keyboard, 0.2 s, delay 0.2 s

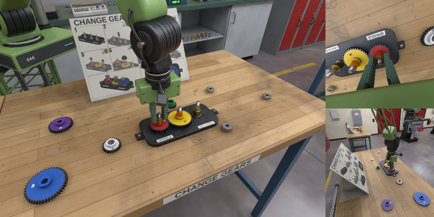R -16 384 440, 0 100 0, -93 0 -38, 23. Base. Camera 1279, -1 61 79, 100 2 0

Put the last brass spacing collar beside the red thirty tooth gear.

> z10
